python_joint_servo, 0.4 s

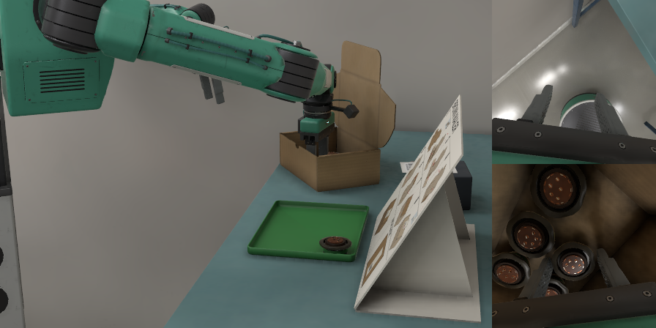R joints 72 5 -93 63 -105 78 -75, 651 44 907, 0 0 -100, -70 -71 -1, 64. L joints 45 69 -53 123 65 -86 57, 492 362 1026, 19 3 -98, 15 -99 0, 60. Torso joints 765. Base. Camera -114 -1681 1475, 31 91 -29, 95 -33 -2
right.servo_j([1.251, 0.082, -1.616, 1.102, -1.831, 1.357, -1.308])
right.gripper.move(0.064)
left.servo_j([0.780, 1.210, -0.928, 2.150, 1.132, -1.506, 1.002])
left.gripper.move(0.060)
torso.move(0.765)
base.move(0.000, 0.000, 0.000)

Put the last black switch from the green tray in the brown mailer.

right.servo_j([1.278, 0.096, -1.605, 1.137, -1.817, 1.385, -1.294])
left.servo_j([0.779, 1.211, -0.928, 2.152, 1.132, -1.506, 1.003])
